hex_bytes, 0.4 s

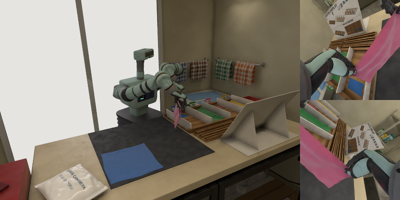R 153 404 1071, 1 100 1, 100 0 -6, 0, tips 13 35 103, 17 47 104, 3 47 104. L 164 403 1270, -13 99 3, -97 -13 20, 0, tips 13 -32 105, 17 -43 106, 3 -40 105. Base. Camera 589, -2 31 95, 100 5 0

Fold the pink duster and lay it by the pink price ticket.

8138057F68017FC800FFF8008008008008008008008008007E68017FC7FB80A801FFE80080080080080080080080080090FB03AAF
